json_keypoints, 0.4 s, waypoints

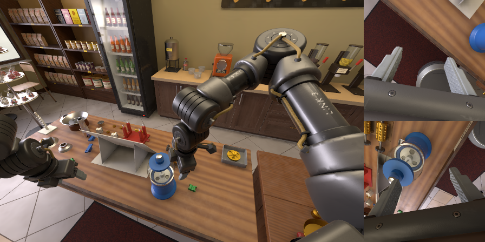R 437 -118 367, 24 9 -97, -97 4 -24, 80. L 525 259 342, 31 -5 -95, -18 -98 0, 70. Base. Camera 132 -28 816, 75 -25 -61, -32 -95 0
{"right": {"points": [407.7, -129.3, 483.0, 485.2, -120.1, 379.2, 388.7, -116.1, 355.1]}, "left": {"points": [488.4, 264.8, 456.6, 517.1, 214.3, 342.3, 533.0, 303.0, 342.7]}, "base": [0.0, 0.0, 0.000]}

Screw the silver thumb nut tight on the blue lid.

{"done": true}
